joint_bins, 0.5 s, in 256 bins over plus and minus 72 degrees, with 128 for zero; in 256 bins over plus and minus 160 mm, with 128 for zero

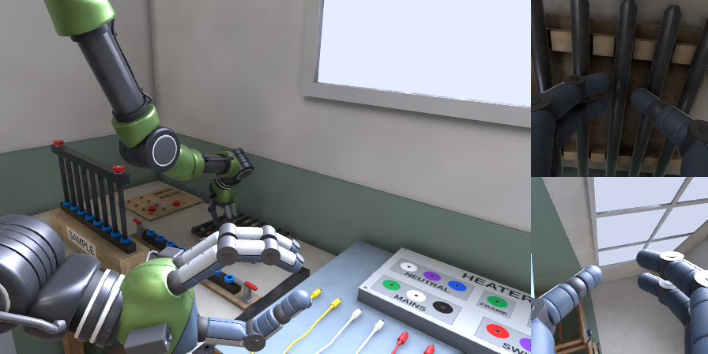R joints 0 -48 141 0 -28 0, 404 -220 423, 97 0 25, -25 0 97, 30, tips 0 -24 146, 12 23 147, -12 23 147. L joints 52 17 59 -41 -76 -85, 321 640 43, 0 0 -100, -72 69 0, 19, tips 0 19 145, 12 -17 146, -12 -17 147. Torso joints 751. Base. Camera 357 -504 619, 8 94 -34, 100 -8 3

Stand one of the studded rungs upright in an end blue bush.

128 128 128 128 128 129 61 128 128 128 128 128 128 128 128 128 128 129 123 127 131 130 39 128 128 129 128 128 128 128 128 128 128 128 128 128
